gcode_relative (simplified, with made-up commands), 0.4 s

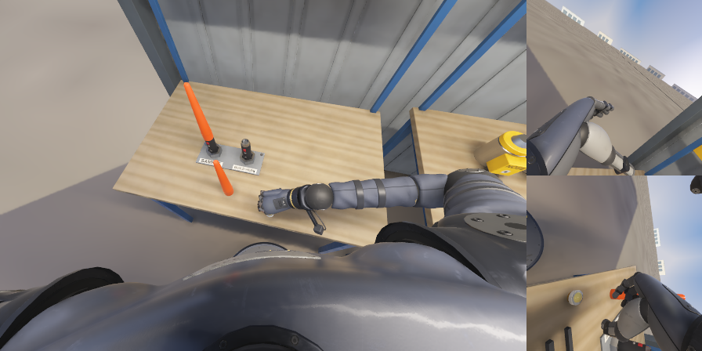R 324 -58 102, 53 13 -84, -25 97 -1, 27, tips 15 17 124, 15 76 126, 6 43 74, -10 40 66, -21 40 60. L 422 455 610, 93 -15 -34, -17 -98 -3, 96, tips 15 12 123, 21 -106 124, 4 -106 125, -13 -107 122, -28 -104 102. Base. Head -8 64. Camera 112 -9 747, 44 -6 -90, -14 -99 0

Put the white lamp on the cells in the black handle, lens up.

T1 G91 G1 X-33.3 Y-9.6 Z-27.7 A-3.4 B13.1 C-0.7 S27.4
